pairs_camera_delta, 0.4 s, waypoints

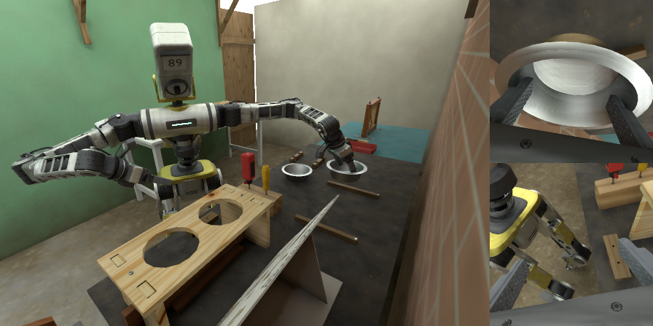R -296 49 771, 52 24 82, 80 21 -57, 110. L 411 19 927, 50 75 43, -18 -39 90, 90. Base. Camera 561, -4 -91 -40

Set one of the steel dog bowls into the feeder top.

R: position x=+0 y=+0 z=+0 rotation rx=+0.2 ry=-0.7 rz=+0.5 grip=+1 | L: position x=-76 y=+10 z=-70 rotation rx=+0.4 ry=+12.3 rz=+5.7 grip=+3 | base forward=+0 left=+0 turn_left=+0.0
